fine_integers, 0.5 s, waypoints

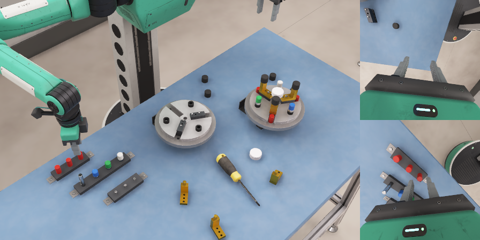R 363 -572 70, 1 -1 -100, -81 58 -1, 33. L 394 237 198, 0 0 -100, -100 0 0, 56. Base. Camera 1193 -871 1116, -50 43 -75, 66 75 0
36278,-57180,7036,-14332,27927,-128,3284,39429,23721,19816,-22230,22158,-29,5584,0,0,0

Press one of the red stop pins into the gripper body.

36434,-57050,5413,-14338,27925,-124,3284,39431,23718,19814,-22232,22161,-33,5584,-4,-3,1
